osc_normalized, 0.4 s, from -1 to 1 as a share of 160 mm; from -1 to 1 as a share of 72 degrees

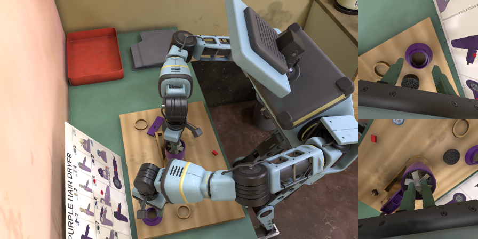R 505 10 187, 1 -1 -100, 60 80 0, 15. L 644 177 82, 0 0 -100, 71 -70 0, 62. Base. Camera 711 700 1183, -20 -61 -76, -95 30 0

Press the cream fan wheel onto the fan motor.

[0.003, -0.003, 0.090, 0.001, -0.009, -0.003, 0.53, 0.000, 0.000, 0.000, 0.000, 0.000, 0.000, -0.13, 0.000, 0.000, 0.000]
